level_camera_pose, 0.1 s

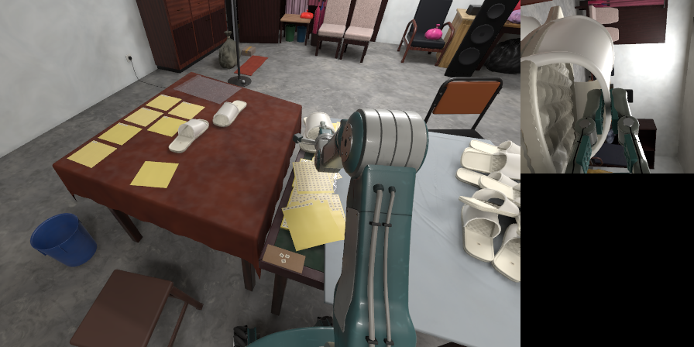R 222 497 719, 10 8 99, 2 -100 8, 5. Base. Head -6 46. Camera 1484, 0 72 70, 100 0 0
R555624430510508599502400508005 B500500500 E500500

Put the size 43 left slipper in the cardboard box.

R554613420510504599502400503000
